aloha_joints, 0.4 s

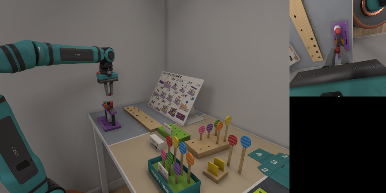R joints -8 -13 108 0 85 -66, 515 67 1002, 0 0 -100, -97 26 0, 17. Base. Camera -48 -721 1281, 71 63 -31, 66 -75 -4
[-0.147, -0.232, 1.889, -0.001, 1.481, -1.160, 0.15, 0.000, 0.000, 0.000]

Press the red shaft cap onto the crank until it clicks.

[-0.158, -0.239, 1.921, 0.006, 1.459, -1.155, 0.09, 0.000, 0.000, 0.000]
